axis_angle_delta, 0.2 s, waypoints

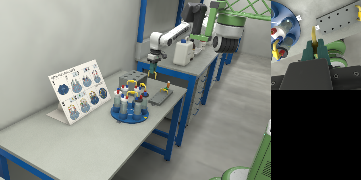R 738 17 1045, 0 0 -100, -13 -99 0, 12. Base. Camera 80 1342 1583, 46 -78 -42, -83 -54 10

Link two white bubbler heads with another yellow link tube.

position: 1.1 5.2 2.1; rotation: 0.08 0.00 -1.00 3.5; gripper: 0.8
base: 0.0 0.0 0.0
